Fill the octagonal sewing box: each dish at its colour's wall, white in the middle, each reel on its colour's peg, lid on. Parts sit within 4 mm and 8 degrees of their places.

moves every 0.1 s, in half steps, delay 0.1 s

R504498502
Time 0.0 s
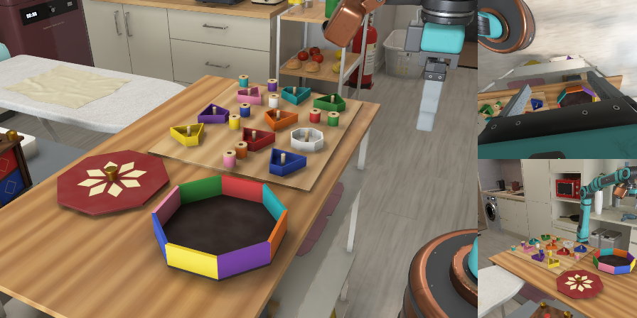C531 R567575402500600500462500408110

B504504500
B513513500
R500498500 B525524500
B534534500
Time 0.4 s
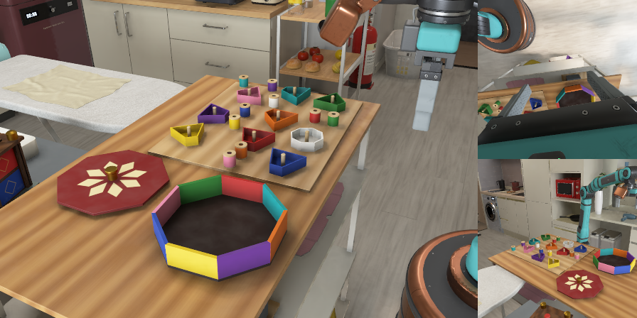C531 R561575399500600500462500408110

B538538500
B536535500
B528527500
B516515500
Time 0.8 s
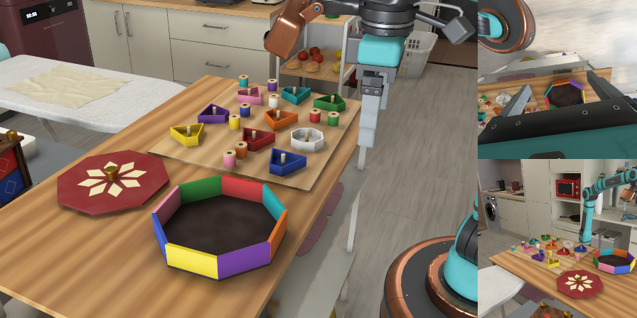C531 R542575392501600500462500408110

hold
hold
hold
hold
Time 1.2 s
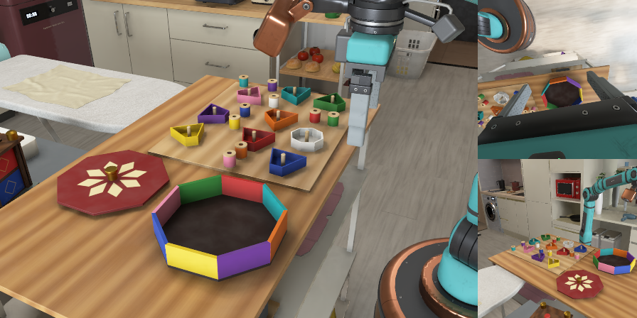C531 R541575391500600500462500408110

hold
hold
hold
R498502524500500500460
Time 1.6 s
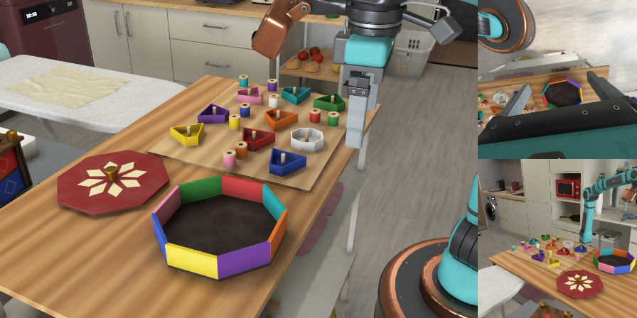C531 R541575391500600500462500408109

R493510550500500500460
R484518589500500500460
R480526623500500500460
R474532649500500500462
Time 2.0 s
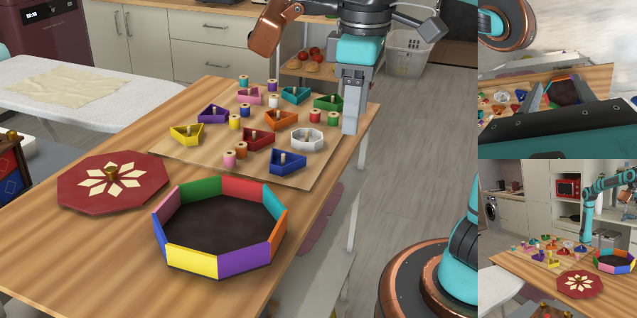C531 R538578404501600500462500408029

R471536666
R468538674
R468540678
R468540680
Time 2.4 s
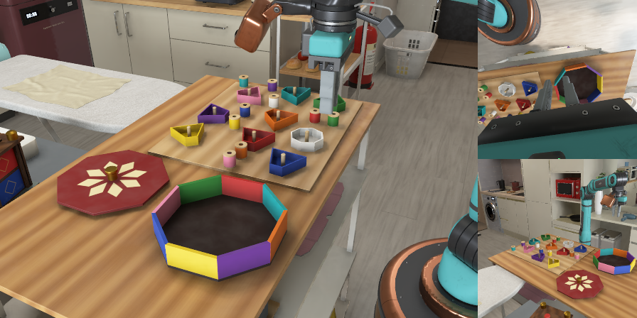C531 R533584431501600499462500408022

R468540680
R468540682
R468538682
R468540682
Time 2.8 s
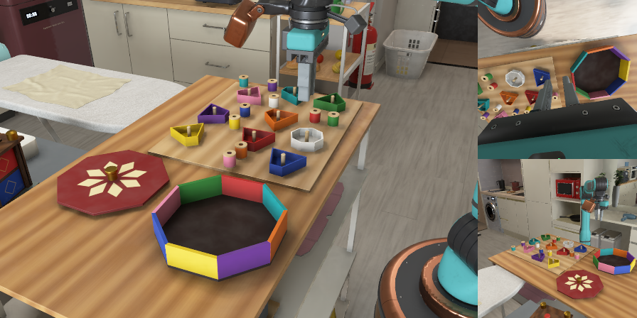C531 R528590455501600499462499408022

R468540680502502502500
R466540680
R466540682
R466540682
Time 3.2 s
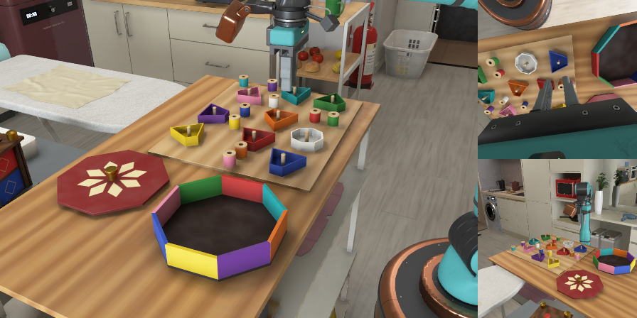C531 R523596482500600499461499408022

R466540682
R466540682
R466540680
R466540682
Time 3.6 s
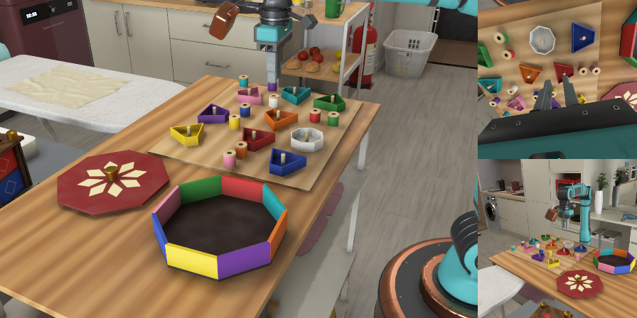C531 R517604513500600499461499408022

R466540680
R466540682
R466540680
R466542680
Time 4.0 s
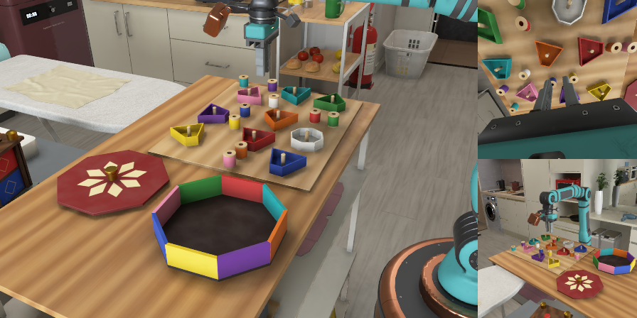C531 R512609537500600499461499408022

R466548676
R469560664
R472572642
R481574603
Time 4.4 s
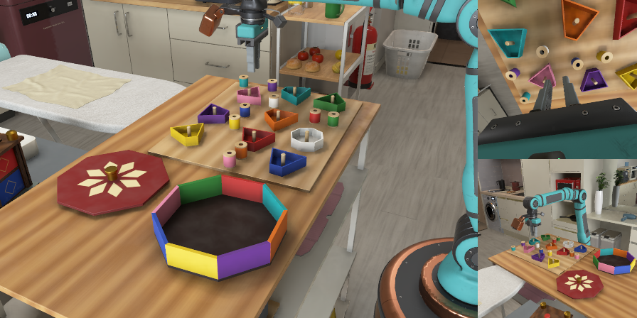C531 R507618563500600499461499408022

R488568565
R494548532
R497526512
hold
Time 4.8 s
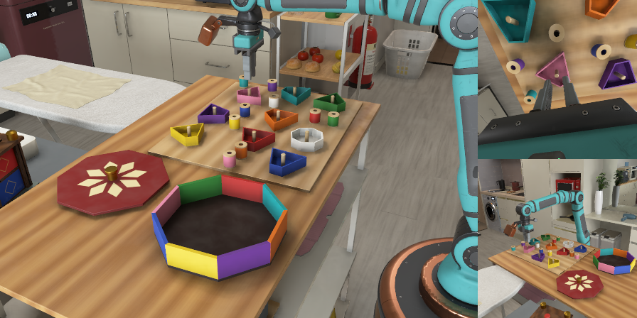C531 R506627571500600499461500408022

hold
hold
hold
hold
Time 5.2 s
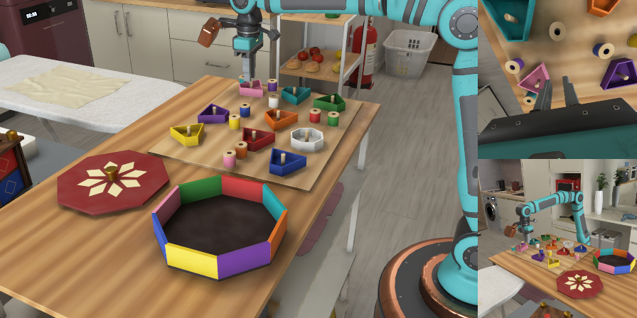C531 R506627571500600500461500408022

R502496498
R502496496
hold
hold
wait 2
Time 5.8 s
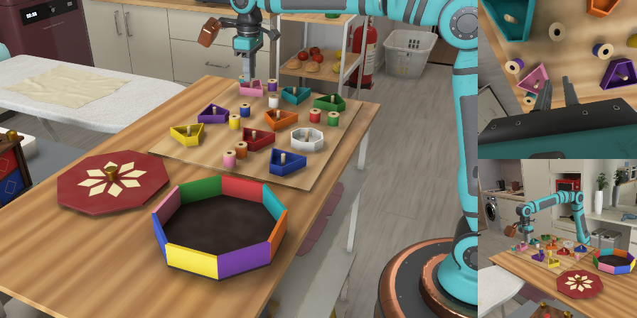C531 R506627571500600500461500408022

R505502518
R507508539
R510516567
R511522581
R509526575
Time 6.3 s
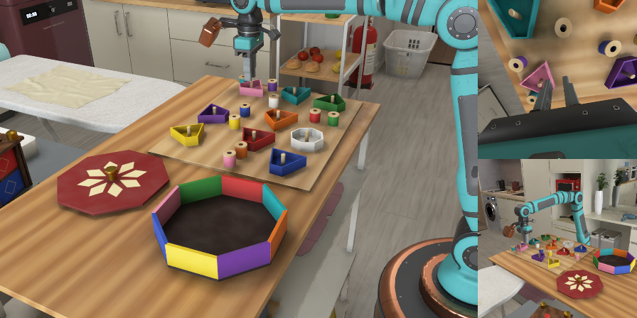C531 R506629577500600500461500408022

R508530557
R506528532
R505524514
R502516504
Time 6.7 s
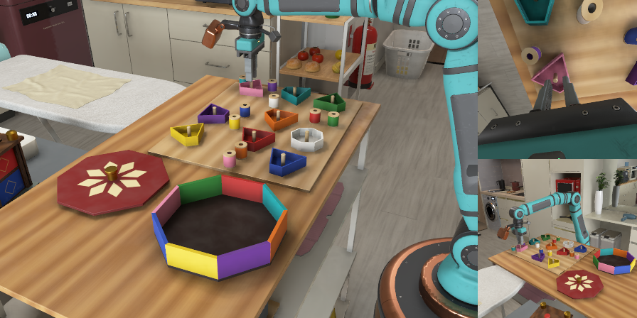C531 R508634586500600500461500408022

hold
hold
hold
hold
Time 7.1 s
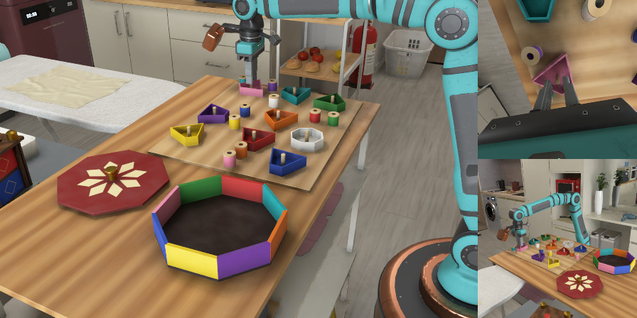C531 R507636586500600500461500408022

R502504498
R502510496
R502516496
R502518498
R502514498
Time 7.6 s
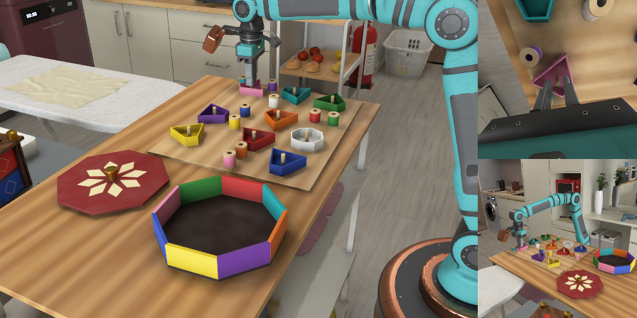C531 R508638586500600500461500408022

R502510498
R500504498
hold
hold
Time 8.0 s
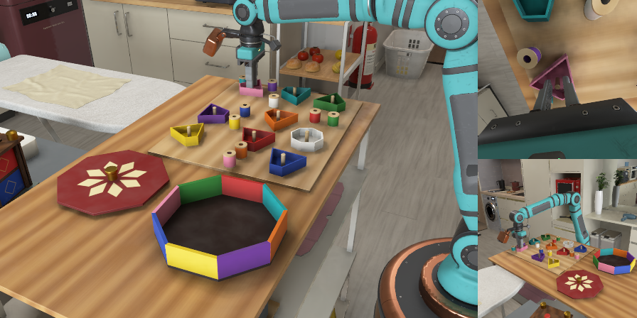C531 R508639586500600500461500408022

R502498498500500500478
hold
hold
hold
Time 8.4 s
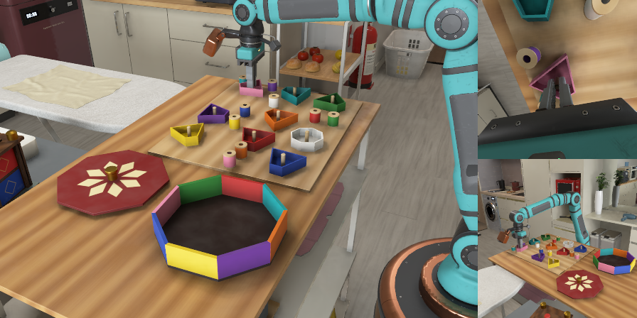C531 R508639586500600500461500408008

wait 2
R500484498
R500468498
R500448498
R500432494
R498420476500496500500
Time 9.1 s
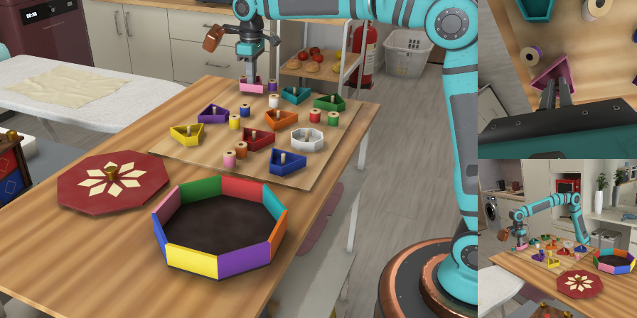C531 R507634586500600500461500408008

R491414451500488500500
R482426407500468500500
R471442368500446500500
R465466337500426500500
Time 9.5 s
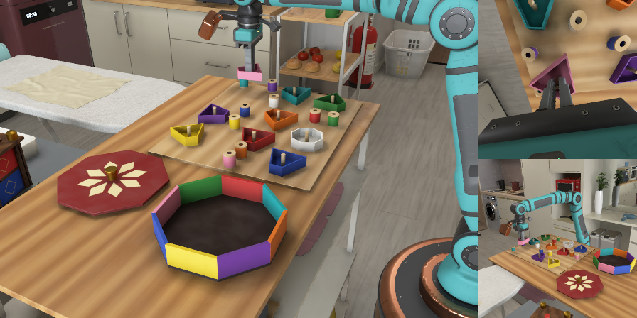C531 R504622572500600500478500402008

R462482323500414500500
R462492319498410500500
R462496319498406500500
R462498319498406500500
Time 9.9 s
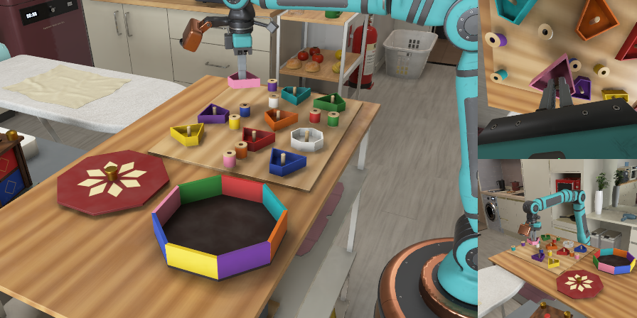C531 R499620549500600501519501402008

R462498319498406500500
R462498319498406502500
R462500319498406500500
R462500321498406500500
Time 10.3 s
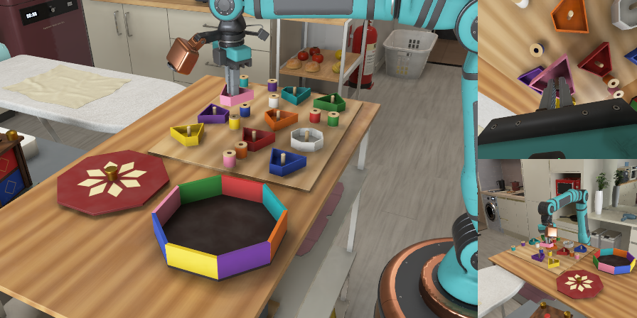C531 R493620521500600501564501423008

R462500319498406500500
R462500321498406500500
R462498321498406500500
R462498321498406500500
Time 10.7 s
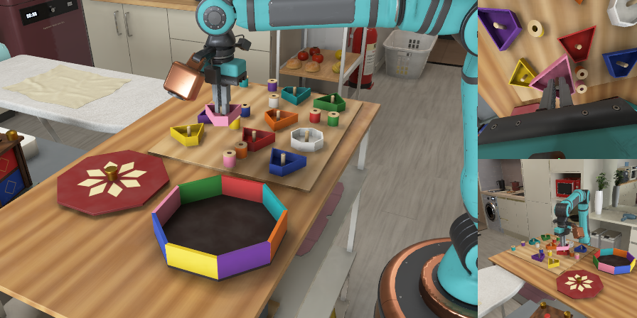C531 R486620494500600501593500464008

R462498321498406500500
R462498319498406500500
R462500319498404500500
R462498319498404500500
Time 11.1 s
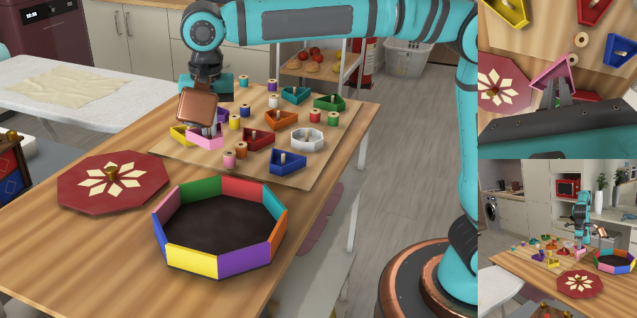C531 R479620463500600501598500520008

R462498323498406500500
R464502327498416498500
R467506339498430500500
R473514368498452500500
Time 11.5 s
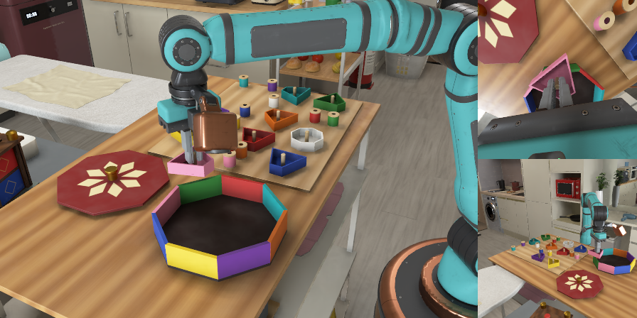C531 R474621439500600500582500557008

R481518402500472500500
R490516443500486500500
hold
hold
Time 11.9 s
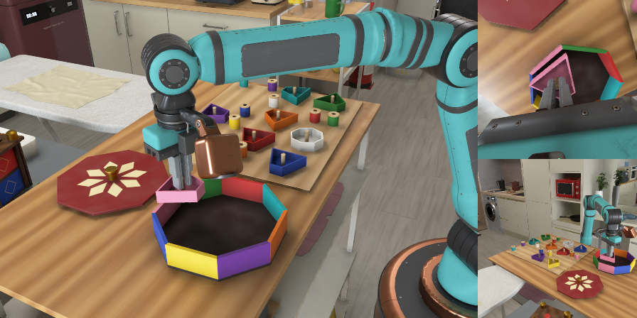C531 R471624427500600501575499567008

hold
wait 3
R504496502
R504496504
hold
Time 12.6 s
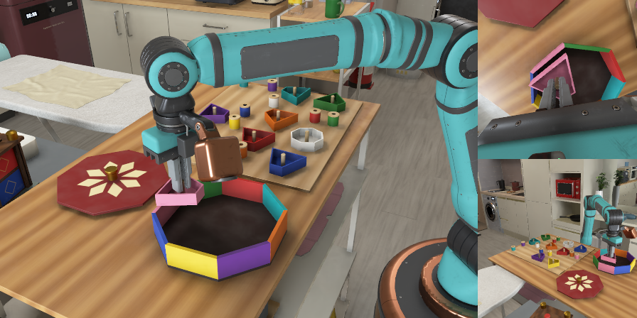C531 R471624427500600500574500567008

hold
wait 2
R502508502
R502520504
R500534506
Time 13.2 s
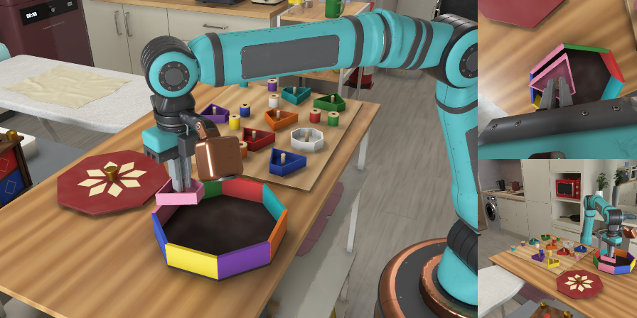C531 R471625427500600500574500567008

R498540506
R498540504
R498536504
R500528502
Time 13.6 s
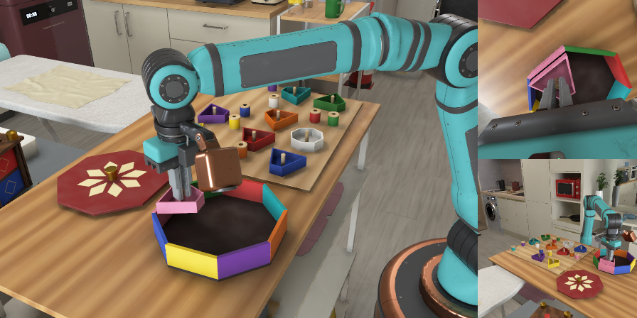C531 R471631428500600500574500567008

R502520502
R502512500
hold
hold
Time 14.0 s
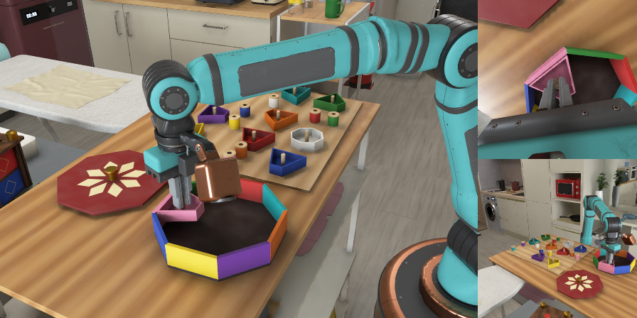C531 R470634428500600500574500567008

hold
hold
R502508502
R502518502
R502526502
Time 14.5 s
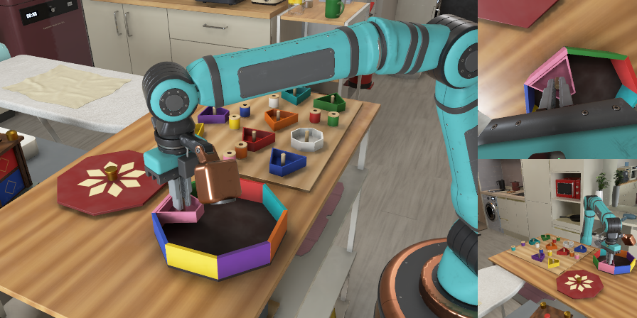C531 R470636428500600500574500567008

R502526502
R504518502
R502512502500500500511
hold
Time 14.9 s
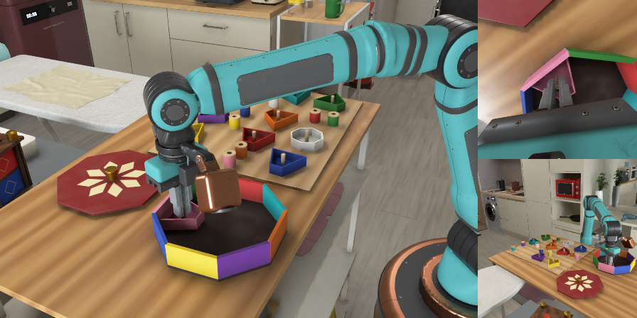C531 R470640428500600500574500567014

hold
hold
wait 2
R504486500
R504472500
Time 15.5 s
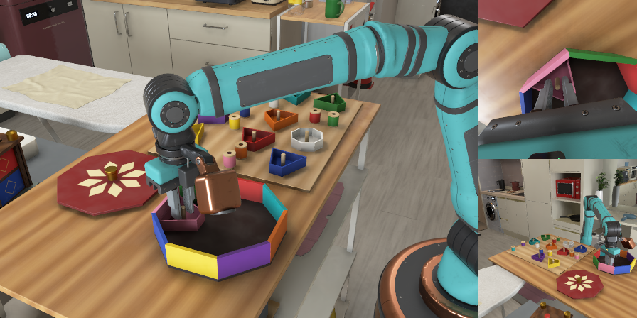C531 R470640428501600500574499567019

R504456500
R504444504498502502500
R515438513498512502500
R530436528500524500503
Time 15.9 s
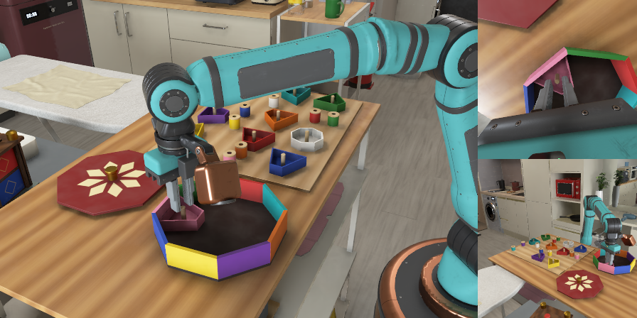C531 R471633428500600500575500566019

R547444541500546500500
R557460550500564500500
R562476554500580500500
R564484554500586500500
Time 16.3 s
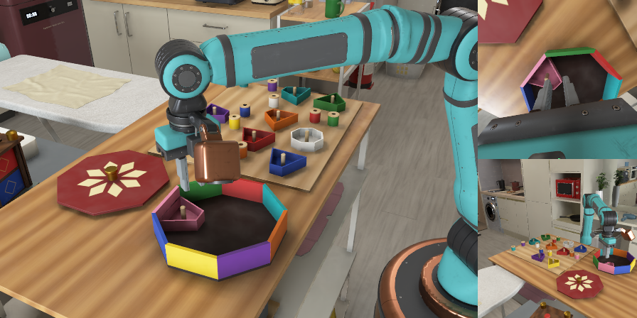C531 R479626436500600500593500536022

R564490554500588500500
R564492556500588500500
R564494556500588500500
R564496556500588500500
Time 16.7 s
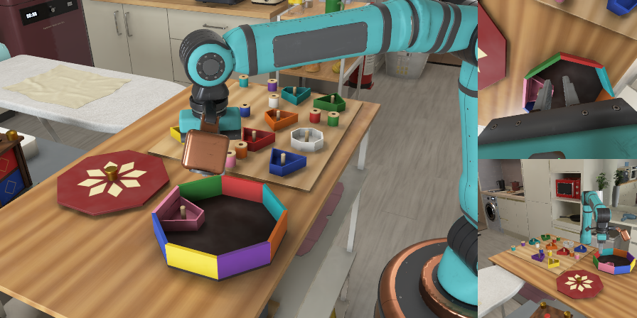C531 R487625443500600500600500495022

R564496554500588500500
R564498556502588502500
R564498556502588502500
R566496557502588502500
